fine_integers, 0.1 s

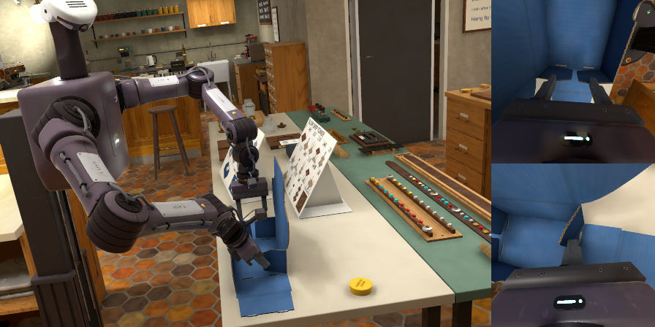R 488 -115 43, 49 29 -82, 28 -94 -16, 0. L 477 105 87, 1 0 -100, -100 -1 -1, 66. Base. Camera 451 -1227 687, 2 95 -30, 99 -5 -11
48843,-11495,4281,-27692,-3381,-7955,0,47680,10454,8735,-22228,22094,-15,6602,0,0,0

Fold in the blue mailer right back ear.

49923,-9028,4247,-28328,-1438,-7231,10,47394,10473,7692,-22281,22155,12,6675,-3,-6,-1
